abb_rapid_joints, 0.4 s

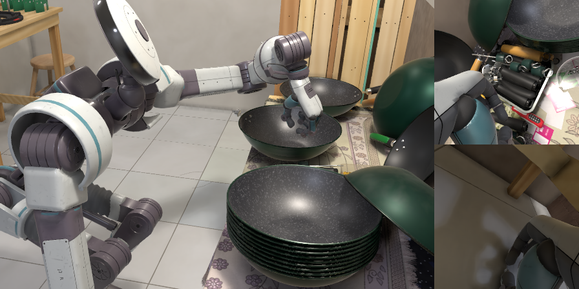R joints 56 17 -15 68 -10 -40 38, 803 -334 1, 3 -10 -99, 96 -26 6, 4, tips 24 41 133, 27 76 135, 9 54 93. L joints 119 60 -45 125 82 -111 33, 654 289 736, -29 26 -92, -88 30 37, 2, tips 24 -42 133, 27 -74 135, 8 -54 93. Torso joints 29. Base. Camera 833 -1009 1347, -28 84 -46, 95 32 2
T_ROB_R: MoveAbsJ [55.7,17.3,-15.2,68.5,-9.6,-39.7,37.9], vmax, fine, tool0;
T_ROB_R: g_MoveTo 4.2;
T_ROB_R: Set_thumb [24.0,40.6,132.9];
T_ROB_R: Set_index [26.7,75.9,135.3];
T_ROB_R: Set_middle [9.0,54.5,92.5];
T_ROB_L: MoveAbsJ [118.8,60.4,-44.8,125.2,82.3,-111.2,33.1], vmax, fine, tool0;
T_ROB_L: g_MoveTo 2.0;
T_ROB_L: Set_thumb [24.5,-42.0,132.8];
T_ROB_L: Set_index [26.9,-74.4,135.4];
T_ROB_L: Set_middle [8.5,-54.4,92.7];
Set_torso [29.2];
Set_base [0.0,0.0,0.0];

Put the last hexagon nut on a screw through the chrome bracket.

T_ROB_R: MoveAbsJ [55.7,17.2,-15.2,68.1,-9.7,-39.4,38.0], vmax, fine, tool0;
T_ROB_R: g_MoveTo 4.1;
T_ROB_R: Set_thumb [24.0,40.5,132.8];
T_ROB_R: Set_index [26.7,75.8,135.2];
T_ROB_R: Set_middle [9.0,54.5,92.6];
T_ROB_L: g_MoveTo 1.9;
T_ROB_L: Set_thumb [24.7,-42.1,132.8];
T_ROB_L: Set_index [26.8,-74.5,135.4];
T_ROB_L: Set_middle [8.4,-54.4,92.8];
Set_base [0.0,0.1,0.0];
